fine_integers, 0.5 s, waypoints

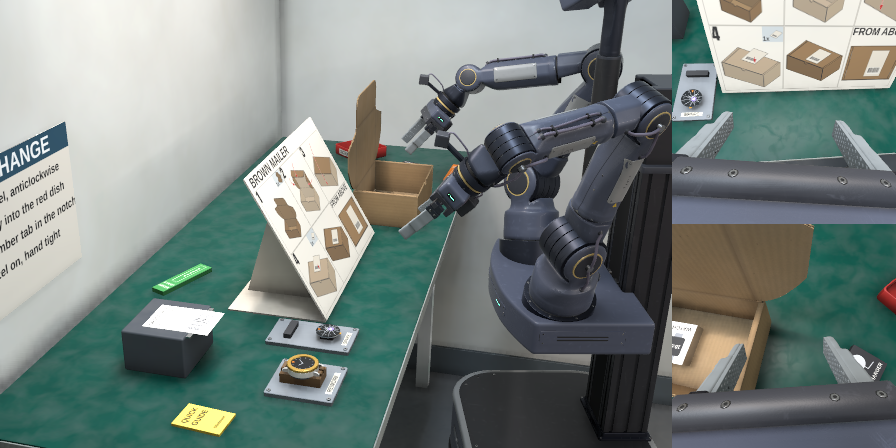R 373 -255 118, 67 0 -75, 1 -100 1, 85. L 412 386 170, 66 -27 -70, -37 -93 0, 110. Base. Camera 565 1830 766, 0 -92 -39, -100 0 0
37270,-25467,11801,29306,229,11200,8521,41158,38555,16998,27216,-5290,11323,11000,0,0,0

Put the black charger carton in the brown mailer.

34840,-37022,8615,26428,-8382,9678,8521,41160,38553,16999,27213,-5290,11325,11000,0,-12,0
